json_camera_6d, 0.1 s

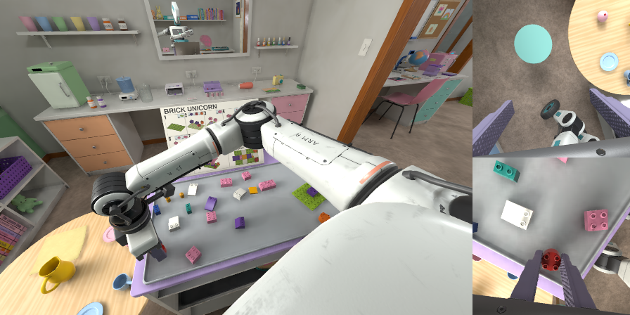R -220 262 456, 0 76 65, 60 52 -61, 30. L -510 422 43, 0 76 65, -7 -65 76, 128. Base. Head -37 40. Camera 530, 0 -76 -65
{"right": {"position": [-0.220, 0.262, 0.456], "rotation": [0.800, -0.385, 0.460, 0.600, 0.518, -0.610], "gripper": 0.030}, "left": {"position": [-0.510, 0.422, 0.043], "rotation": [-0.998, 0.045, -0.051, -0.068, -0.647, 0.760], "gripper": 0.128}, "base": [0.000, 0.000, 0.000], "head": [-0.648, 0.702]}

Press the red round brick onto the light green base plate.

{"right": {"position": [-0.200, 0.234, 0.444], "rotation": [0.800, -0.386, 0.459, 0.600, 0.517, -0.610], "gripper": 0.000}, "left": {"position": [-0.510, 0.422, 0.043], "rotation": [-0.998, 0.045, -0.051, -0.068, -0.647, 0.760], "gripper": 0.128}, "base": [0.000, 0.000, 0.000], "head": [-0.646, 0.702]}
